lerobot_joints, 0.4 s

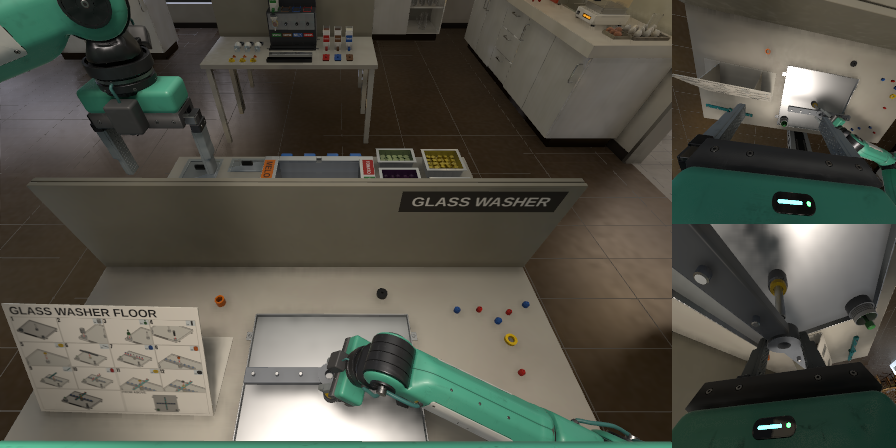R joints 12 28 -62 124 -154 73 -4, 330 16 169, 15 48 -86, -95 30 0, 45. L joints 105 53 -84 113 106 -103 62, 505 249 583, 0 0 -100, 0 -100 0, 110. Torso joints 918. Base. Head 0 48. Camera 134 1 867, 67 0 -75, 0 -100 0
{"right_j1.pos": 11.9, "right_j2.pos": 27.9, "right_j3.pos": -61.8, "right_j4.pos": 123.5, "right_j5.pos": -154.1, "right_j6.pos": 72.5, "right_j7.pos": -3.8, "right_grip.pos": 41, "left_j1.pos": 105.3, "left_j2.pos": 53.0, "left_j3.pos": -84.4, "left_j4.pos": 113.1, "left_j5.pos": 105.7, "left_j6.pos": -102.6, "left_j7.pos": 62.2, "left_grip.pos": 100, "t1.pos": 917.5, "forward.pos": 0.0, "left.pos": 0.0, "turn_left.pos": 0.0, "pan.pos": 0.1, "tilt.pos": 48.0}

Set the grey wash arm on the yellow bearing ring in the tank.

{"right_j1.pos": 11.6, "right_j2.pos": 28.2, "right_j3.pos": -61.9, "right_j4.pos": 122.5, "right_j5.pos": -154.2, "right_j6.pos": 71.3, "right_j7.pos": -4.3, "right_grip.pos": 32, "left_j1.pos": 105.4, "left_j2.pos": 53.0, "left_j3.pos": -84.4, "left_j4.pos": 113.1, "left_j5.pos": 105.7, "left_j6.pos": -102.6, "left_j7.pos": 62.3, "left_grip.pos": 100, "t1.pos": 917.6, "forward.pos": -0.1, "left.pos": 0.1, "turn_left.pos": 0.0, "pan.pos": 0.1, "tilt.pos": 48.1}
